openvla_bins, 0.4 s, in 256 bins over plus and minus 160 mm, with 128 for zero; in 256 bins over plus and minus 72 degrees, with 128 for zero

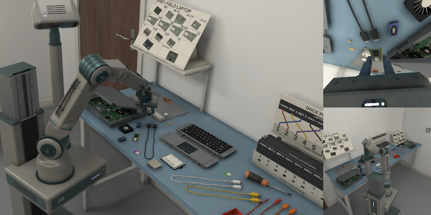R -62 17 1893, 13 52 85, -98 -9 20, 29. Base. Camera 1013, 8 -87 -48

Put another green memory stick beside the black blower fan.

56 148 74 135 83 109 47 128 128 128
